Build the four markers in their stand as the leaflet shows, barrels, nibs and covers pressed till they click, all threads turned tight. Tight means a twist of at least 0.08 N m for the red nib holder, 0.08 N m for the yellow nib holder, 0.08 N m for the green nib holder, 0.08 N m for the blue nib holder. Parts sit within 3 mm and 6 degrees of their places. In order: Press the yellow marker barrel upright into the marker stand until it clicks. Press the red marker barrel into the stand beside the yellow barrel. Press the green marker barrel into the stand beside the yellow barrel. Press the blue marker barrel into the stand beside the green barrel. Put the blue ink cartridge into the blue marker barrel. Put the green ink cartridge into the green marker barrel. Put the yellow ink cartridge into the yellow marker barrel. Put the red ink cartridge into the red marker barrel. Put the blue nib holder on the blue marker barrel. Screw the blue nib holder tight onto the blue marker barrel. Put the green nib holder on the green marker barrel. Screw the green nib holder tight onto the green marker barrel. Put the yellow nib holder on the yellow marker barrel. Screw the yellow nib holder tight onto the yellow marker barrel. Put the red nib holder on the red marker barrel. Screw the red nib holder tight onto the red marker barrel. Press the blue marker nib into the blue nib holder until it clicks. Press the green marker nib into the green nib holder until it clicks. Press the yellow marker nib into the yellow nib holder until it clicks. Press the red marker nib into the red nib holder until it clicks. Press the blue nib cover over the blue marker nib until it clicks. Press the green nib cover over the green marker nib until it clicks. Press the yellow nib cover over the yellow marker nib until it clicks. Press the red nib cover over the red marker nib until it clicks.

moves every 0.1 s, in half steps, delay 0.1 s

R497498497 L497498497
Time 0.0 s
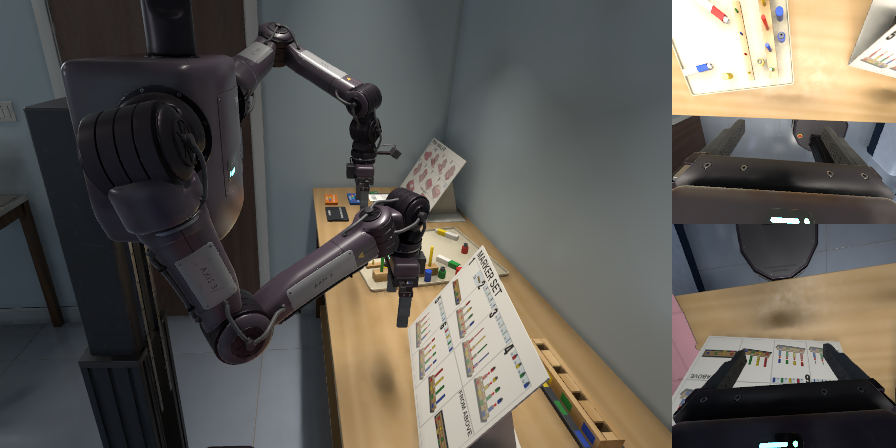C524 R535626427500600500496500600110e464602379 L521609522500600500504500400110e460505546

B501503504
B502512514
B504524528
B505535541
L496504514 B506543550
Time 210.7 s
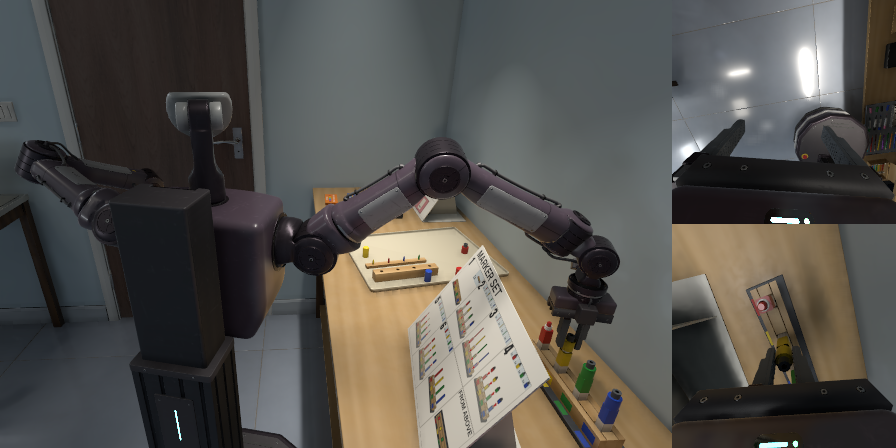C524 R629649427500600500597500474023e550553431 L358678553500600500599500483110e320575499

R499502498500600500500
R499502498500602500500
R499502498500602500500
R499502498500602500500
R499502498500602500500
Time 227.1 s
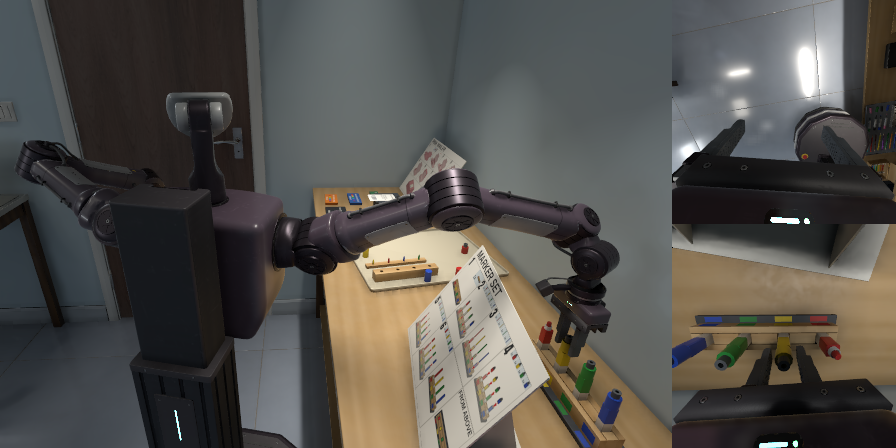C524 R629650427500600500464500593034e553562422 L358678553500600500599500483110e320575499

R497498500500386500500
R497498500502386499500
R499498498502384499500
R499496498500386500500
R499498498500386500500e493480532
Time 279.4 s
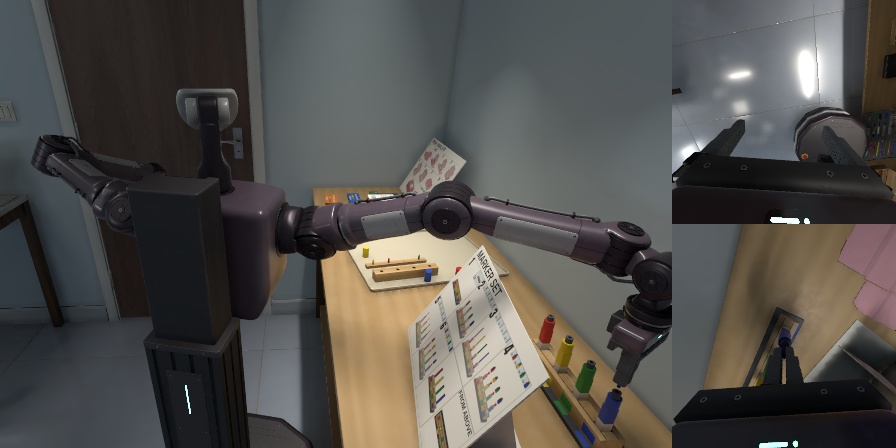C524 R632637390500600500417500445005e556573432 L357678569500600500599500483110e320575514

hold
R497498500
R496498501
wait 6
R499500496
R499502493
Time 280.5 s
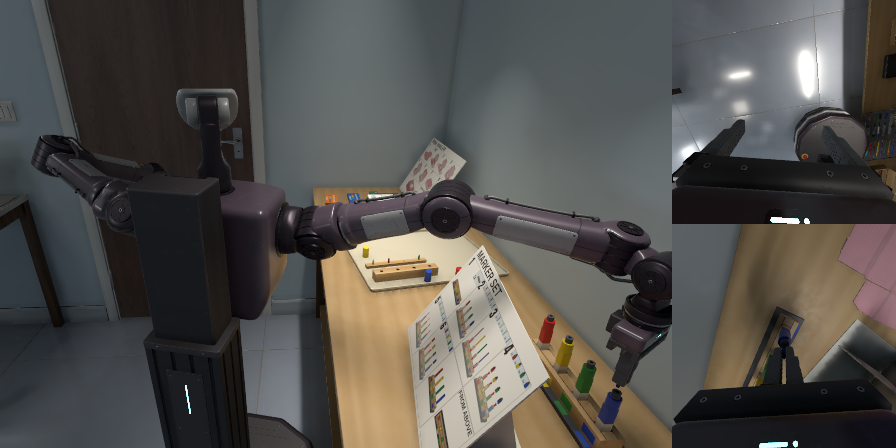C524 R632637390500600500417500445005e556573432 L357678569500600500599500483110e320575514

R498502491
R498502494
R499504498
R499508498
R499510498
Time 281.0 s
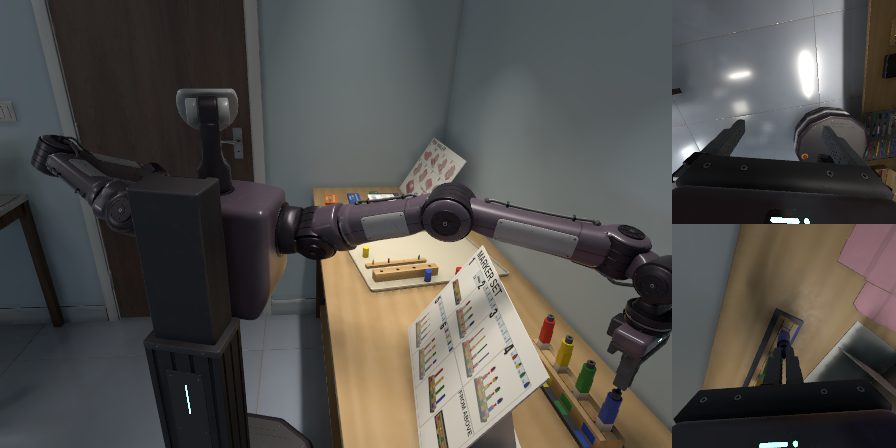C524 R632639389500600500417500445005e556574431 L357678569500600500599500483110e320575514

R497510500
R497512500
R499518498
R499522498
R498526501
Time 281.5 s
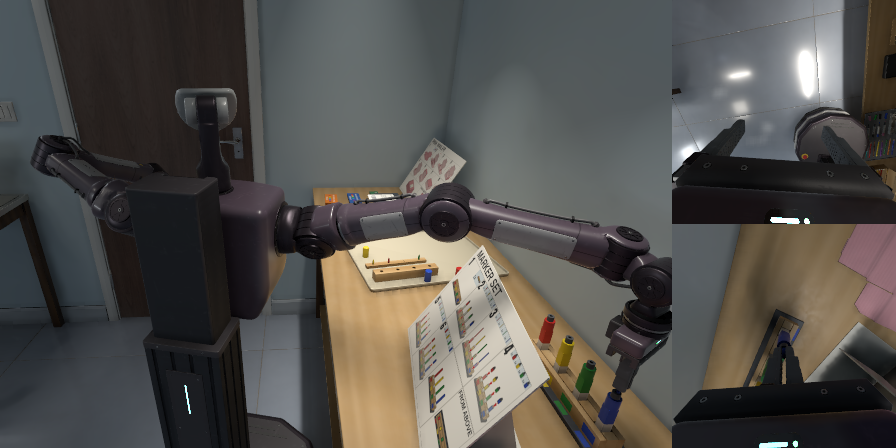C524 R631639389501600499417501445005e556574431 L357678569500600500599500483110e320575514

R502502499501500502500
R502502499
hold
hold
hold
hold
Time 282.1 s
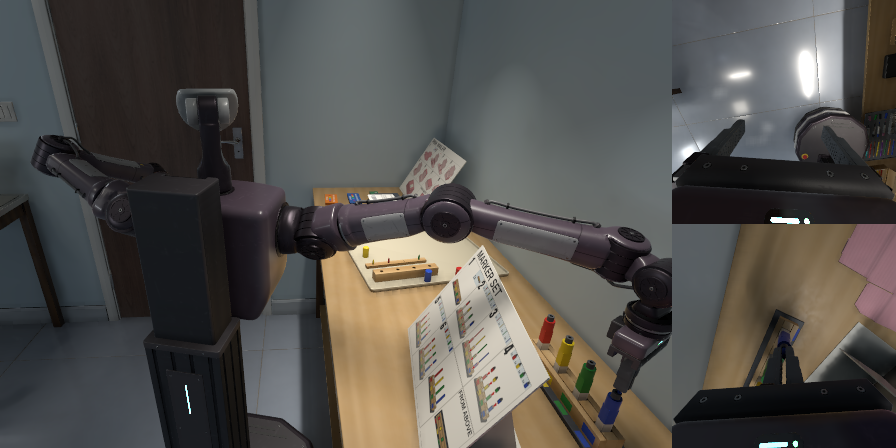C524 R632639389501600500417501445005e556574431 L357678569500600500599500483110e320575514

R496496501
R496488501
R499482498
R499480498
hold
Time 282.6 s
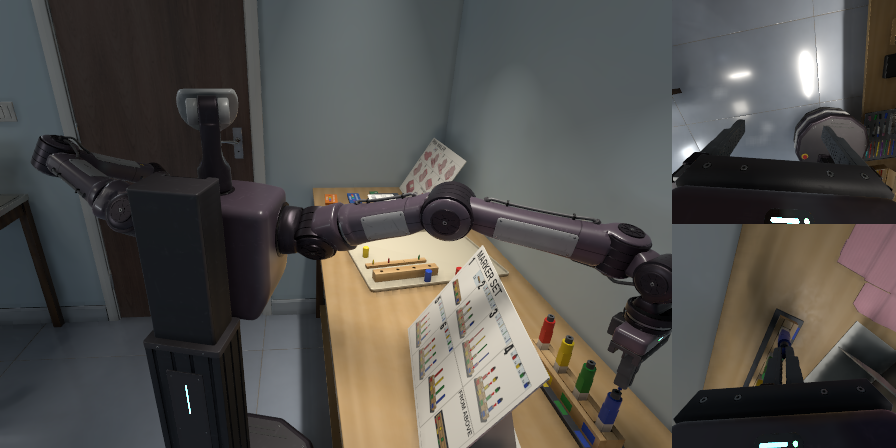C524 R632637389500600500417500445005e556573431 L357678569500600500599500483110e320575514

hold
hold
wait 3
R497498497501500502500
R497502497503500503500
R497506497504500502500
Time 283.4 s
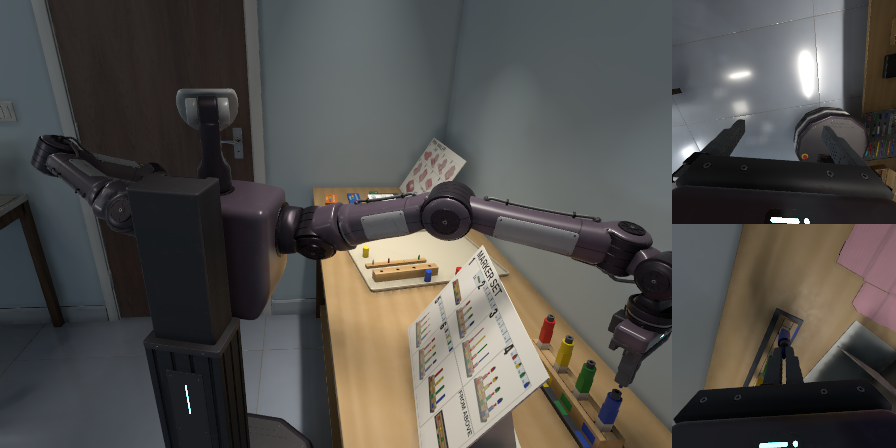C524 R632636389500600501417500445005e556575432 L357678569500600500599500483110e320575514

R499508498
R497508500
R497510500
R497510497
R497510497
